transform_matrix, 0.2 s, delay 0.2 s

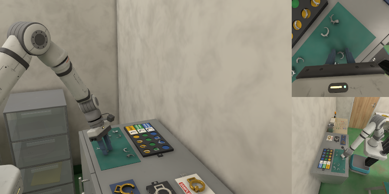R 477 339 15, 31 -19 -93, -54 -84 -1, 31. Base. Camera 449 -590 599, 20 92 -34, 98 -20 2
matrix: 0.784 -0.538 0.308 0.477 -0.506 -0.843 -0.185 0.339 0.360 -0.011 -0.933 0.015; gripper: 0.031
base: 0.000 0.000 0.000

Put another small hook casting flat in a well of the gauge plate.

matrix: 0.786 -0.538 0.305 0.477 -0.508 -0.843 -0.179 0.339 0.354 -0.014 -0.935 0.012; gripper: 0.019
